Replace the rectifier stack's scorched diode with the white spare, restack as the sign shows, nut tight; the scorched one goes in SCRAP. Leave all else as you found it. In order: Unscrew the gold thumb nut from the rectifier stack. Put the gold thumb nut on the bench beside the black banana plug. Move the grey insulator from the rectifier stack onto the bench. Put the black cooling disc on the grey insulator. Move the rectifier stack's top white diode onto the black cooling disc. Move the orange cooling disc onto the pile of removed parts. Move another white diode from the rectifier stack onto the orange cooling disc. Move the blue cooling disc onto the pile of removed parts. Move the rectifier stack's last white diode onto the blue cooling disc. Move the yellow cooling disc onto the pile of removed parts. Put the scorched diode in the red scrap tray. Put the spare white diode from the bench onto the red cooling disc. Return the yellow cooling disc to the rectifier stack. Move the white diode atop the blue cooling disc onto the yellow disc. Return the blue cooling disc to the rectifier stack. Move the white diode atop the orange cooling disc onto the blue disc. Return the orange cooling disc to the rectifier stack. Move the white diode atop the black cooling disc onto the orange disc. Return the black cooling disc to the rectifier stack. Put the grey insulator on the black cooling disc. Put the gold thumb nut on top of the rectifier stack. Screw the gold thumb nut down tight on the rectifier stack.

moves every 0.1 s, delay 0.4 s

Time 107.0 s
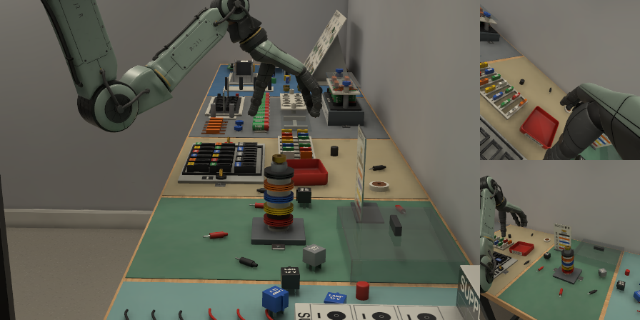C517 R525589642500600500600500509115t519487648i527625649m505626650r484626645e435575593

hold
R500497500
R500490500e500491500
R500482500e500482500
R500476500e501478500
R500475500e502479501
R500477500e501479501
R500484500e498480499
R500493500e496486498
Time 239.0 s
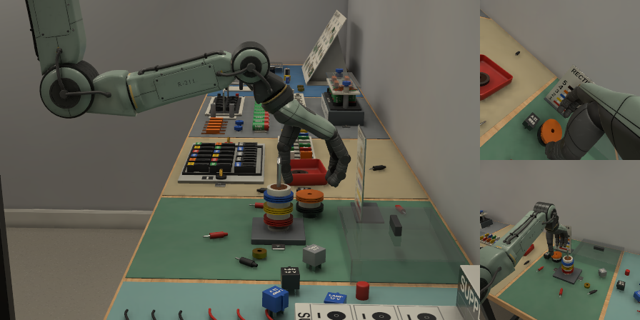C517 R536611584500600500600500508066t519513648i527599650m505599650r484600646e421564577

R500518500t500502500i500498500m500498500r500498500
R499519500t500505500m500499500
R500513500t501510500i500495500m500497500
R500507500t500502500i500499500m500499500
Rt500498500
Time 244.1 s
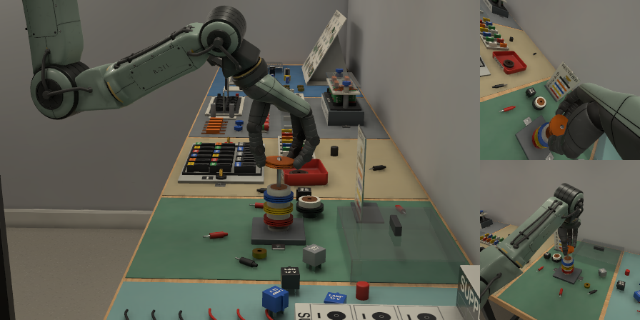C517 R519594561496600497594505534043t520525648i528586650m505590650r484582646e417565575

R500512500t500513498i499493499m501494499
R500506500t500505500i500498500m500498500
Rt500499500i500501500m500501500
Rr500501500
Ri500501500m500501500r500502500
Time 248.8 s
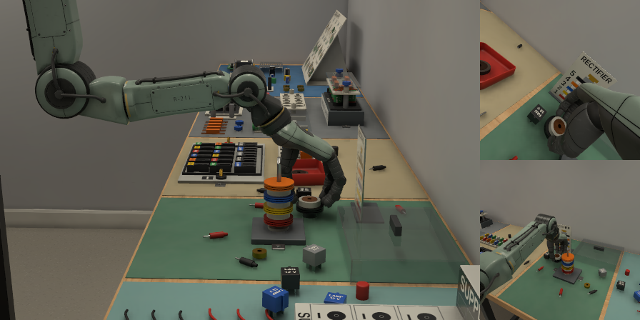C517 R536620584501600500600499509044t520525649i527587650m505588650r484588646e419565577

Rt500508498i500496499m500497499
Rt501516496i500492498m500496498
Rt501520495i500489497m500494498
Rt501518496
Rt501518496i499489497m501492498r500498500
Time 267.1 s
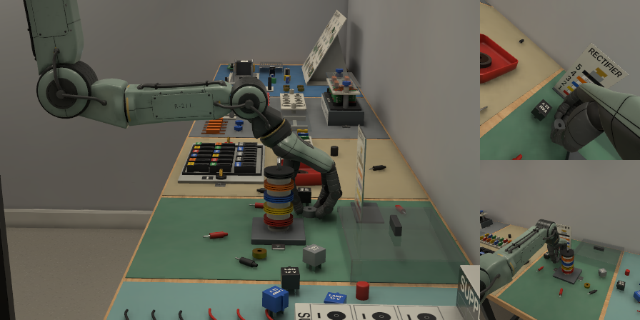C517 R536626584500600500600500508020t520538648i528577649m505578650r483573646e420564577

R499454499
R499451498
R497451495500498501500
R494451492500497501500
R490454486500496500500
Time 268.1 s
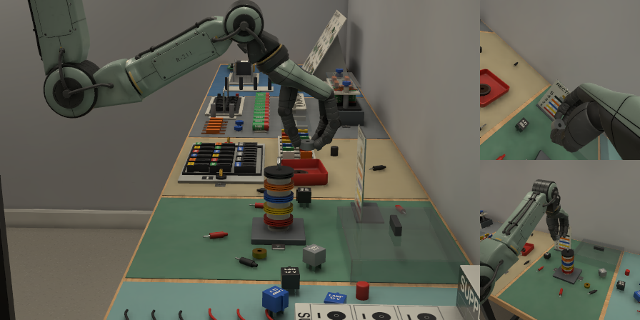C517 R532586579501600500599499513020t520538648i528577649m505578650r483573646e424564576

R483515478500493501500
R492517490500497501500
R498511497
hold
R500500500499500500500
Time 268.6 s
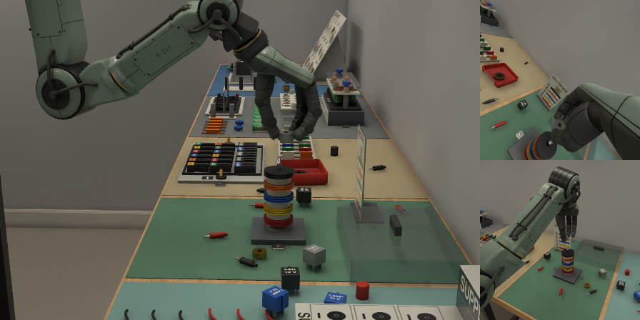C517 R519583561501600500595499532020t520538648i528577649m505578650r483573646e420564574

hold
R499501500
R500504500498500502500
R501507500496500503500
R501508501497500502500
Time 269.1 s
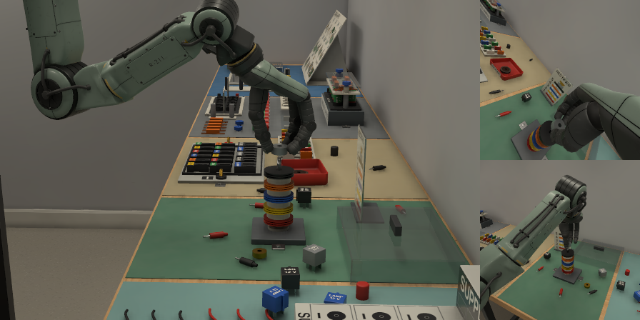C517 R518587560500600500594500534020t520538648i528577649m505578650r483573646e419565575

R501508501
R500508500
R500507500
R500505500t502515495i499491498m500493497
R500502500
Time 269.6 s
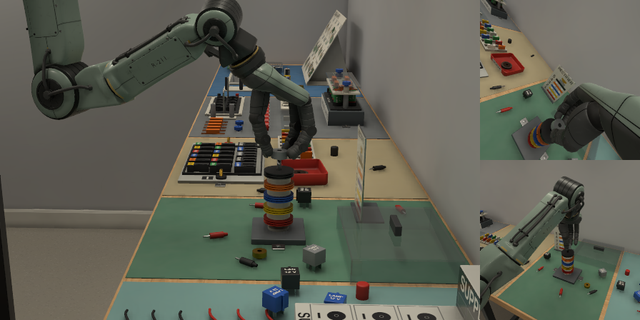C517 R518590560497600496594504534020t520538648i528577649m505578650r483573646e419565575

hold
hold
R499501500501500498500
R498502499502500496500
R498504499
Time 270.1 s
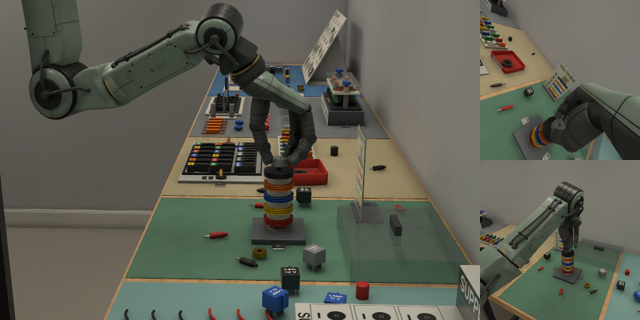C517 R519592560497600496594504534020t520538648i527577650m505577649r483573646e418565575

R499506500t501511497i500493498m501495498
Rt500504499i500498499m500498499
R500502500t500499500i500501500m500501500
Rr500501500
Rt500499500i500501500m500501500r500502500
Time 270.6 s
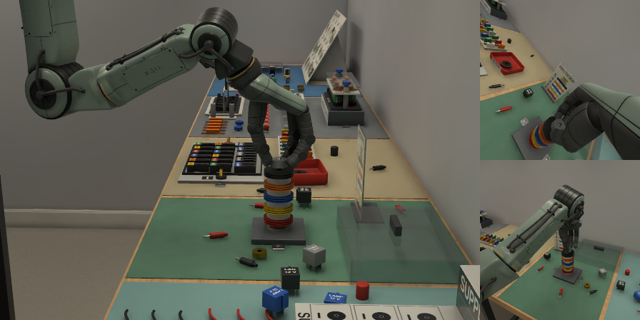C517 R518593560501600498594500534020t521538648i527577650m505577649r483573646e415565576

Ri500501500m500501500
Rt500497500i500503500m500503500r500504500
Rt500493500i500505500m500505500r500507500
Rr500509500
Rt499495500m500502500
hold
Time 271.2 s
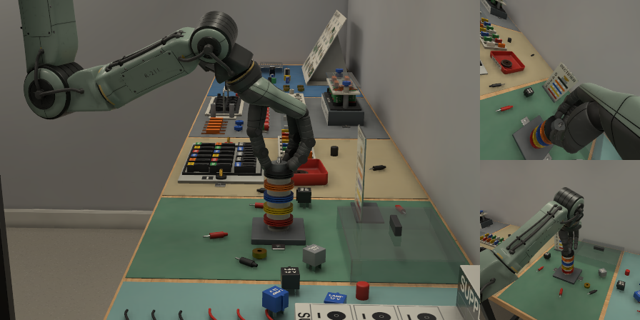C517 R518594560501600498594500534024t520536648i527579650m505579650r483574646e415565576

hold
hold
R500489500m500501500r500501500
R499478499
R498474495500502500500
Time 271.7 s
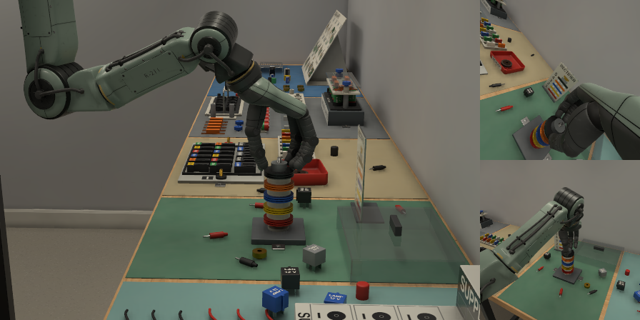C517 R518594560501600498594500534036t520529648i527584650m505584650r483584646e415565576

R497476490500506500500
R495482482501510500500
R491490475501514500500
R489497471501516500500
R489500469500517501500
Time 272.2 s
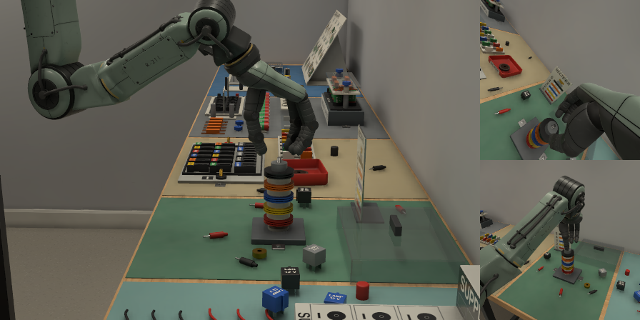C517 R517584558501600498595500530036t519529648i527584650m505585650r483585646e418565575

R490503470500517501500
R491509473500515500500
R493524478500512500500
R494537483500510500500
R496545488500507500500
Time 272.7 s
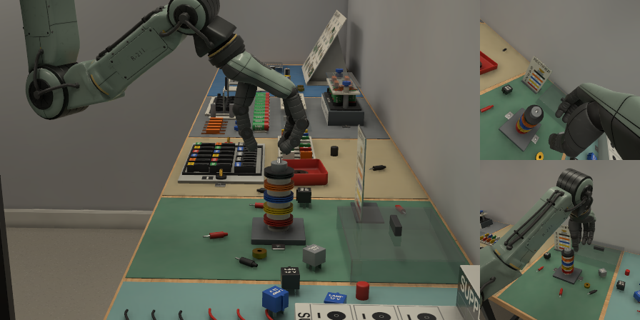C517 R512582542500600500600500500036t519529648i527584650m505585650r483585646e416565575

R497549493499504500500
R499550497499502500500
R499548499
R500539500
R500527500
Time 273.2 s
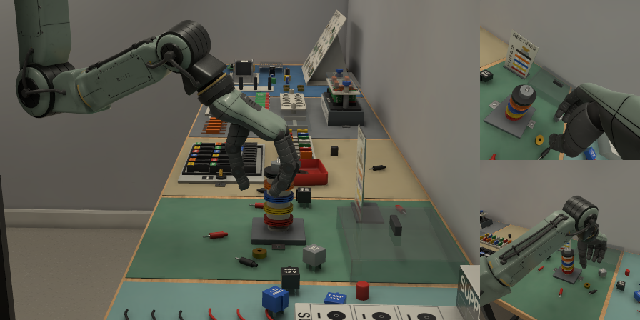C517 R510602533500600501599500484036t519529648i527584650m505585650r483585646e409565579

R500514501
hold
hold
hold
hold
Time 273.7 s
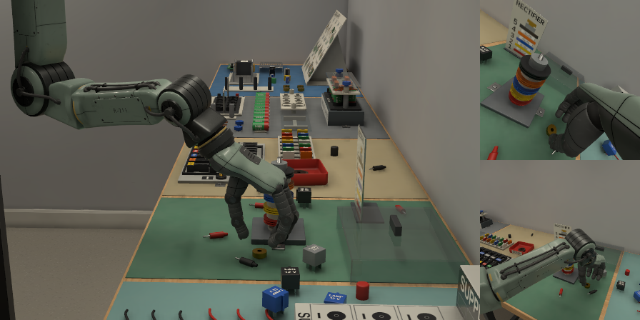C517 R509619533500600500599500483036t519529648i527584650m505585650r483585646e407565581

R499508501
R499516501i500499500m500498500r500497500
R500516501i500500501m500499500r500496500
R500512500t500505500i500498500
R500507500t500500501i500499500m500499500
Rt500502500i500497499m500497500
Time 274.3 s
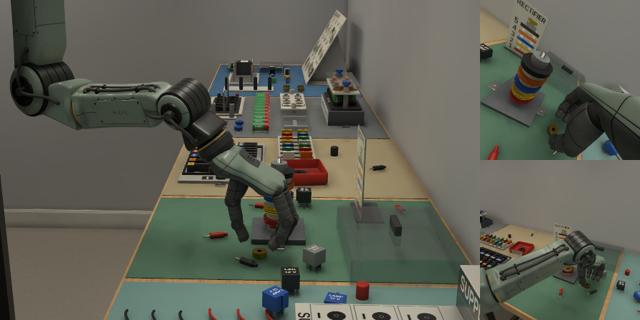C517 R509622533500600500599500483036t519529648i527584650m505585650r483585646e407565581

Rt501506499i500494499
Rt501515496i500490498m501495499r500495500
R500500500t502521494i499487497m501494498
Rt501518495i499489497m500494498r500495500
Rt500506499i500494499r500497500
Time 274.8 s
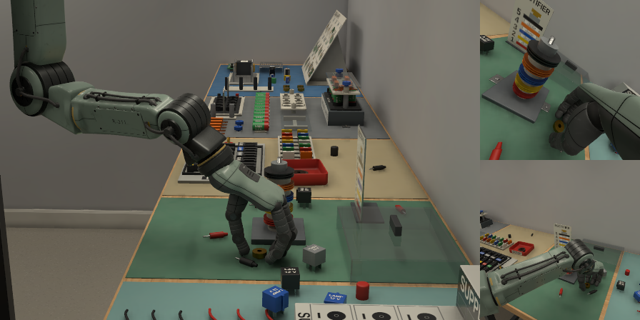C517 R509626533500600500599500483031t519531648i527582650m505582650r483581646e407565581

Rm500495499r500497500
Rt501506499i500494499m501495499
Rt501509498i499494499m501495499r500497500
hold
Rt501510497m500494499
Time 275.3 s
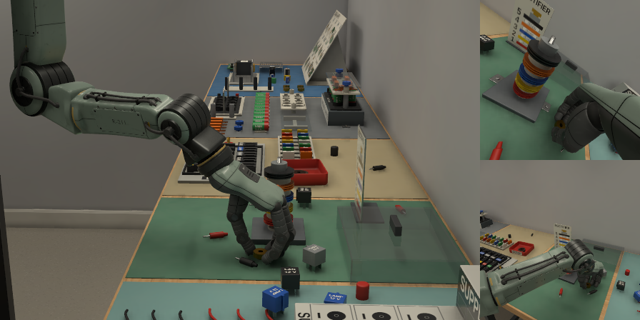C517 R509627533500600500599500483016t520541647i527574649m505579649r483575646e407565581

R500498500t501511497i500493498r500498500
R500490500
R500480500
R500467500
R500456500t501512497m501493498
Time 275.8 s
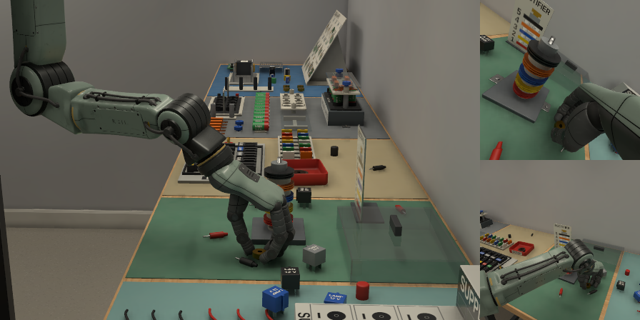C517 R509626533500600500599500483016t520540647i527573649m505578650r483572646e407565581

R500450500t501513496i499493498
R500447501500499501500t501515495i499491497m501492497
R501446503500497501500t501517494i499490497m500491497
R502447504500494500500t502518494
R503456506501491500500m500490496r500499500
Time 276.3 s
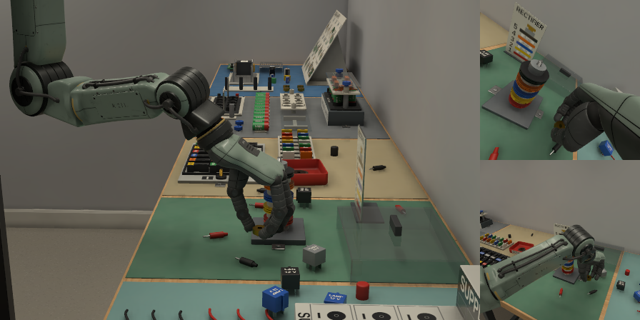C517 R509610533501600500599499483015t520540648i527573649m505577650r483570646e407565581

R504466508501489501500t501516495m501489496
R505481511500485501500
R506493514500482500500
R506499515501482500500
R505500515501481500500t499513496i500495499
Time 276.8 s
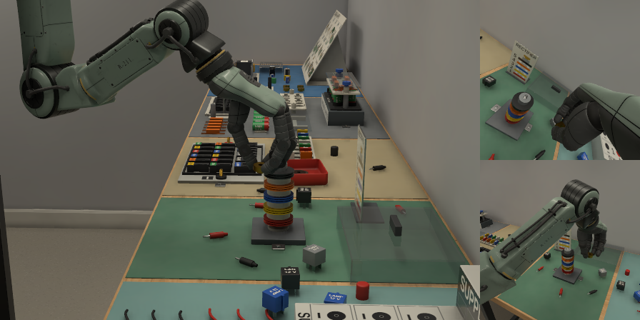C517 R510583536501600500600499493010t521544647i527569648m504577650r483570646e416565575

R505500514500481500500t499515494i500494498m501488495
R505500514500482500500
R506500515501482500500
R506500515501481500500
R506500514500481500500
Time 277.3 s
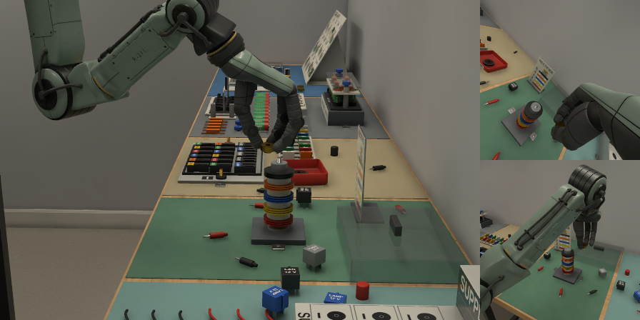C517 R512580543501600500596500527011t521543647i527569649m504577650r483569646e422564571

R506499514500482500500
R505499515501482501500
R505501514501482501500
R505504513500483500500
R505508512500485500500
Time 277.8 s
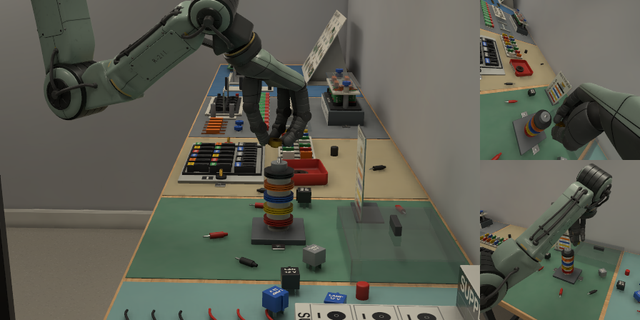C517 R516580552501600499581500559010t521543647i527568648m504577650r483569646e429563568

R503514508500490500500
R501517504500495500500
R500512502501498500500t498512496i500497499
Rt497508498i500499500m501489496
hold
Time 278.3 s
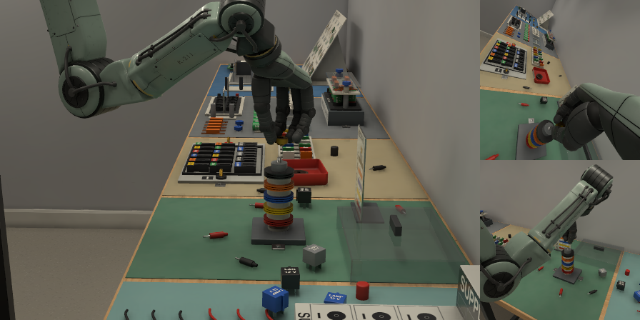C517 R518583559500600500559501581010t521543647i527568648m504577650r483569646e435562566

hold
Rt499512497i500498500r500498500
R499500500500500499500
R498500500499500498500
R496501501499500497500t499512496m502488495
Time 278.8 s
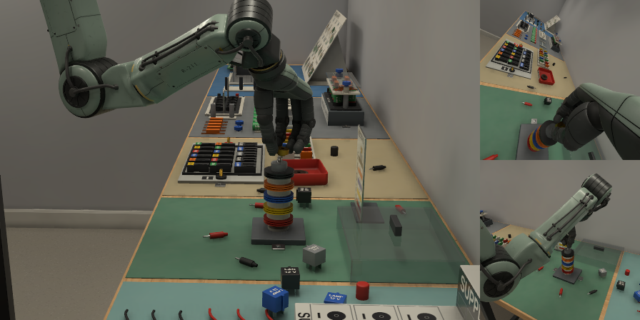C517 R518587560500600500556500583011t519542648i527568648m504577650r483569646e434562566

R495502502500500496500
R496503502500500497500
R498505502500500498500
R499508501
hold
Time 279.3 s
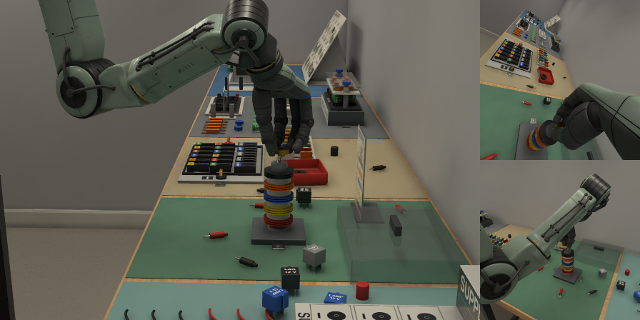C517 R518587560503600499556499583011t520542648i527568649m504577650r483568646e432562567

R500502500t500515495i499498499m500487495
Rt500517494i499497498m500486494
Rt501519493i500495498m500485494
R500500500500503501500m501485494
R502500501500517503500i500496499
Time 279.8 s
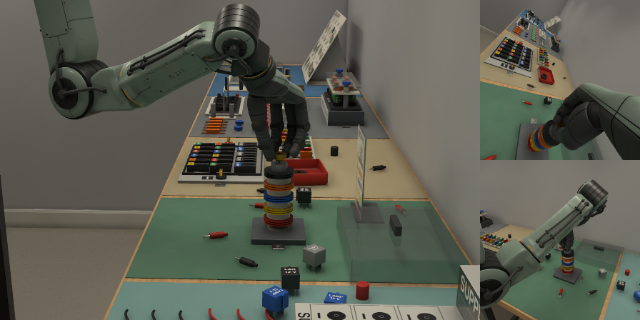C517 R517590560506600500556497583011t519542648i527567649m506577651r483568646e429563569

R503500502501532504500
R503499502501538504500t499512496i499500500m501487495
R503500501501537502500t499514495i499499499m501486494
R502500501500536500500t499517494i500497499m501485494
R502500500500535499500t499518494i500496499
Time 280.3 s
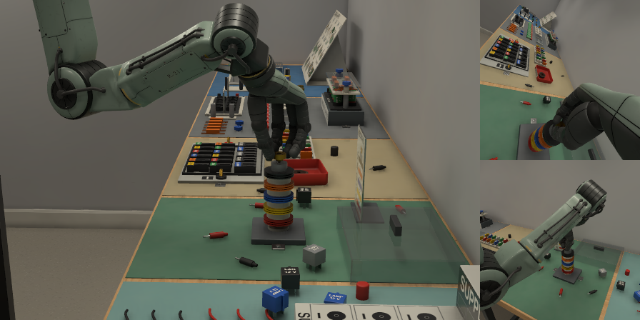C517 R517590561503600499570499572009t521543647i528566648m505577650r483568646e424564571

R502500500500533500500
R502500500499532500500
R502500499499530500500t499514495i500497499m502488495
R501500499500520500500t499505498i500499499m501495498
Rt500499500i500501500m499500500
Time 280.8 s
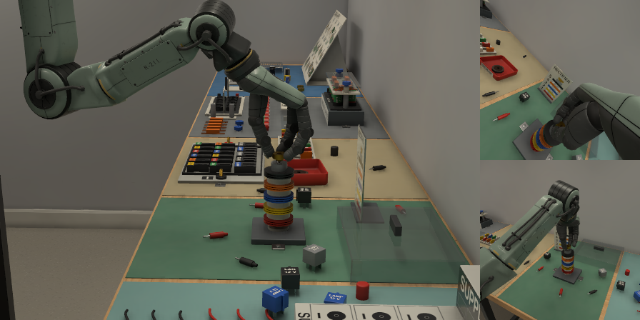C517 R518590562500600500599500517009t521543648i527567648m504577650r483568646e414565577

Rm499500500r500501500
Ri500501500m500501500r500502500
Rt500500499i500502500
Rt500498500i500503500m500503500r500503500
Rt499492500i500510500m500506499r500508500
